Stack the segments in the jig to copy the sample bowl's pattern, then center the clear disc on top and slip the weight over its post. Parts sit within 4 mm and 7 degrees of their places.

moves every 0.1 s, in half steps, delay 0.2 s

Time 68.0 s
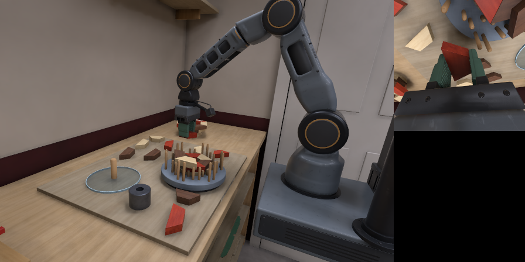C516 R496565445500600500466500406033e558468410

R503492455500420500500
R503498455500420500500
R503504457498422500500
R502516468498438500500
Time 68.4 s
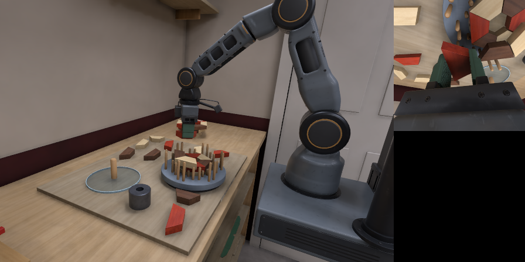C516 R497564435500600500527501404033e562465405

R502526478500458500500
R501520488500478500500
R501506496
hold
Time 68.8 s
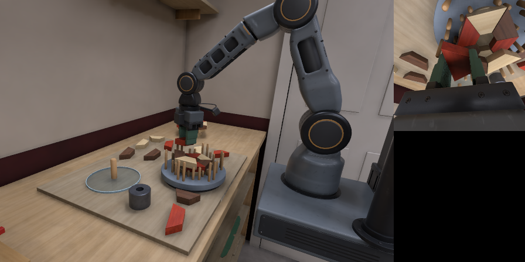C516 R497568429500600500558500419033e561466404

R500500502500500500500
R500500500
R500502500
R502510500
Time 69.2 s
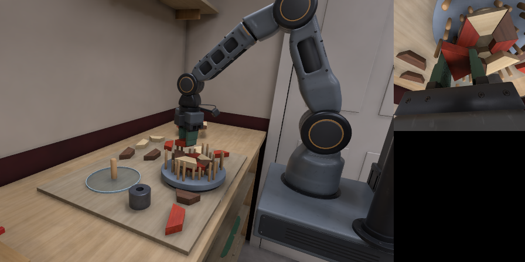C516 R497568429500600500558500419033e561466404

R500518502
R500522502
R500522500
R500518498
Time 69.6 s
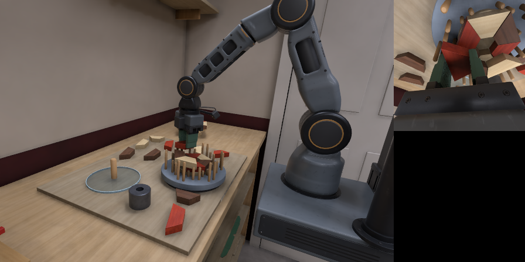C516 R497571429500600500558500419033e559466405

R499514496
R499516498
R498516500500500500510
R500510500
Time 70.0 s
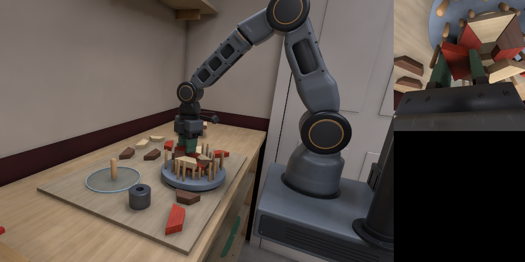C516 R497575429500600500558500419033e556468406

hold
hold
hold
hold
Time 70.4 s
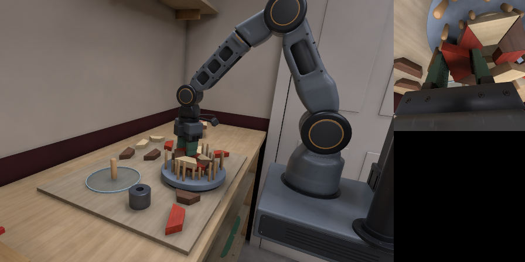C516 R497576429500600500558500419043e556468406

R500474502
R496448507
R481446541503510503500
R462462575505520503500
R452484597507526504500
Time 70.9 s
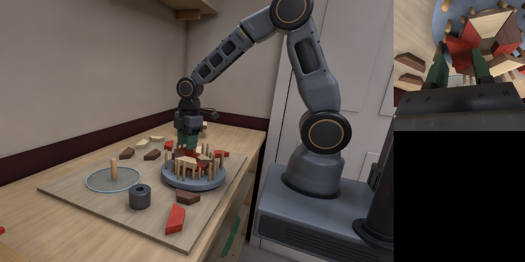C516 R496568433499600501556501417043e559466406

R450502605509528504500
R450512607509528504500
R448518606510528502500
R449524604510528502500
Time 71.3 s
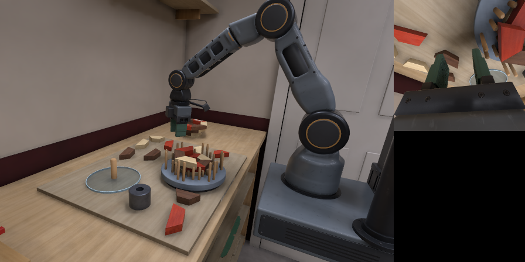C516 R485567455497600507538507408043e550473415

R449528604510528502500
R451530603510528502500
R451534603510528502500
R449538601510526502500
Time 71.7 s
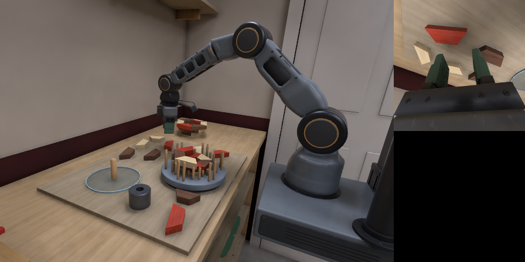C516 R473573477498599514517514402043e539488427

R451542595510524502500
R463542573508518500500
R475538547504512499500
R486522523
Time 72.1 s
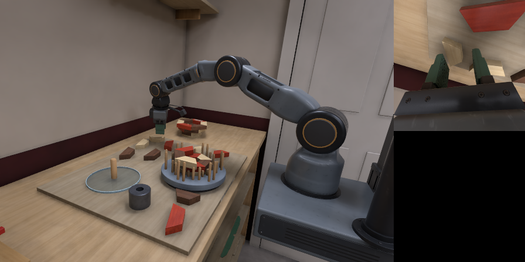C516 R464581497501598520500520402043e530511437

hold
R498500501501500502500
hold
hold
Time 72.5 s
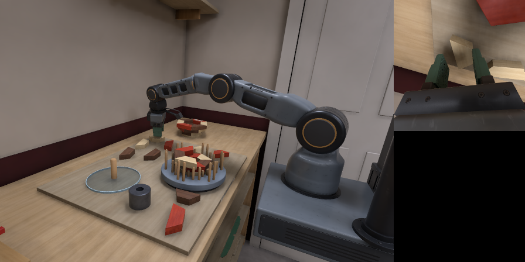C516 R462584500501598521497521402043e529519439

R502514499
R503528497
R500530498
R500526500
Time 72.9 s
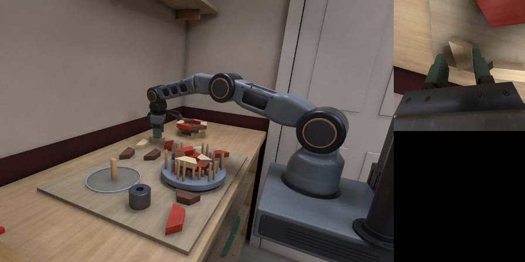C516 R462587500500598521497521402043e529519439

R500516500
R500510500
hold
R500502500
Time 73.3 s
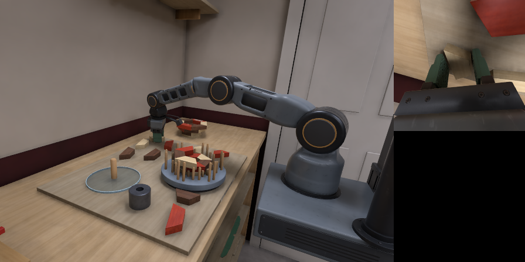C516 R462591500500598521497521402043e528521439

R500500500500500500460
R500500500500500500460
R500502500500500500460
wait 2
R500500500500500500464
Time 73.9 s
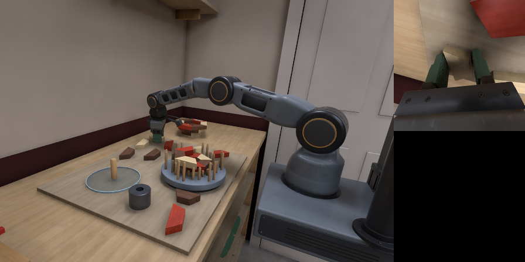C516 R462592500500598521497521402036e528522439

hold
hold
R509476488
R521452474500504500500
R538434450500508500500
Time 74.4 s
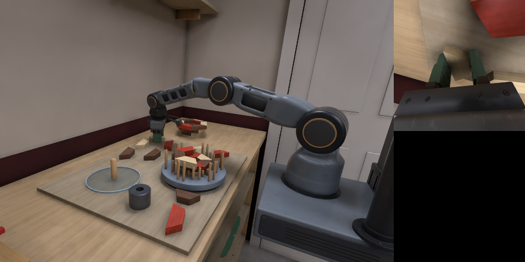C516 R463591499501598520497521402034e529518439

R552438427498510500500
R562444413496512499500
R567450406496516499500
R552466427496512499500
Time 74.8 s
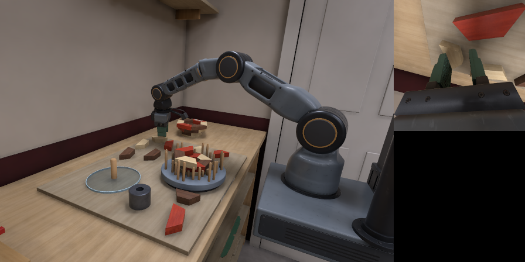C516 R472578487501598520491520402024e537492430

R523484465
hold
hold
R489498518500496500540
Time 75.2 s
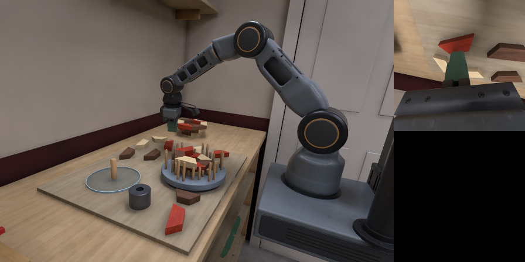C516 R480572475502598519485519403000e542483424

R473498541498492501540
R460510560496490501540
R453524571496488499540
R450534574496488499537
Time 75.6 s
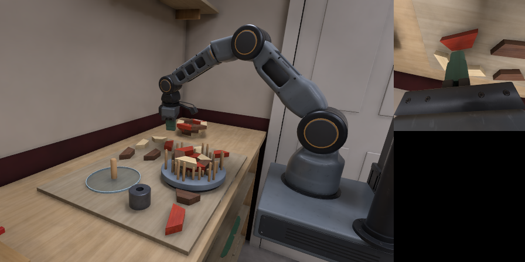C516 R476572481501599517489517402001e539490429

R452542568496488501500
R462544552498490501500
R475540535
R487522517
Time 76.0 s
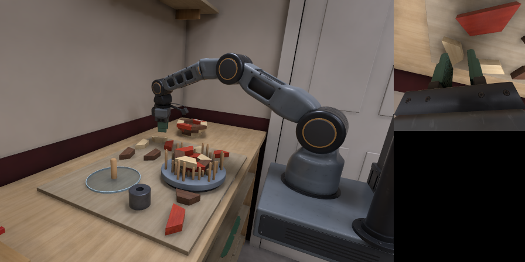C516 R466580495501599514497514401037e531512439

hold
hold
hold
R498516500
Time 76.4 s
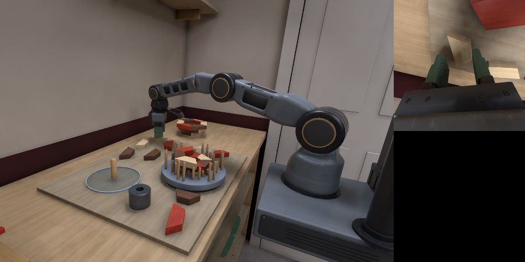C516 R464584499500599514498514401043e529519440

R499530498
R500532500
R500524500
R500516500
